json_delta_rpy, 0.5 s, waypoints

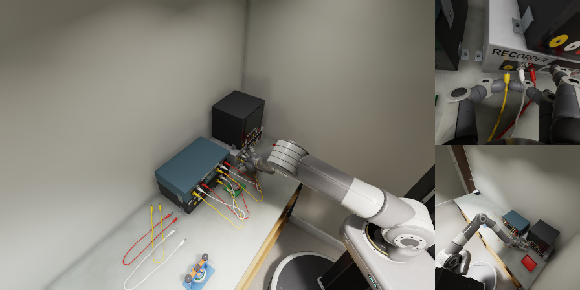R 328 -675 43, 21 -74 -64, -78 -52 34, 4, tips 0 -16 159, 30 93 177, 0 11 161, -30 94 177. Base. Camera 671 211 1017, -15 -73 -67, -98 20 -1

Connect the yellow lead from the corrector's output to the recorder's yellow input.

{"arm": {"position": {"x": 2.4, "y": -1.2, "z": -0.2}, "rotation": {"roll": 0.0, "pitch": 0.0, "yaw": 0.1}, "grip": 0.00, "thumb": {"thumb_x": 0.0, "thumb_y": 20.0, "thumb_z": -14.0}, "index": {"index_x": 0.0, "index_y": 2.0, "index_z": -1.0}, "middle": {"middle_x": 0.0, "middle_y": -28.5, "middle_z": -20.6}, "ring": {"ring_x": 0.0, "ring_y": 0.4, "ring_z": -0.3}}}
